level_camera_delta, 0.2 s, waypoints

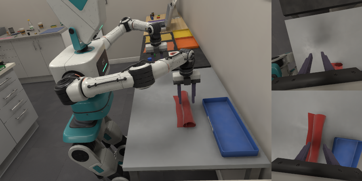R 183 612 848, 0 100 0, 100 0 -9, 56. L 68 539 1131, 0 100 0, 100 0 -9, 38. Base. Camera 672, -8 51 86, 99 15 0

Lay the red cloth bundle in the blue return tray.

R496504500500500500500 L500500500500500501500 B499500500
